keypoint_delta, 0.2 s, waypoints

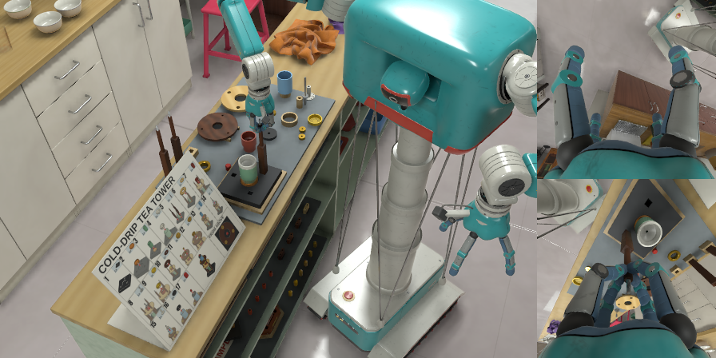R -74 1087 1216, -2 100 4, -83 -4 55, 5, tips 0 -6 121, 9 0 121, 0 12 123, -8 0 122. L 358 905 642, 0 100 0, -69 0 73, 126, tips 0 73 123, 73 0 123, 0 -73 123, -73 0 123. Base. Camera 2118, -4 73 68, 100 5 0

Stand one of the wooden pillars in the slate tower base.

R499510502498501503506501498t500500500i500500500m500500500r500500500 L498500500501499500501499500
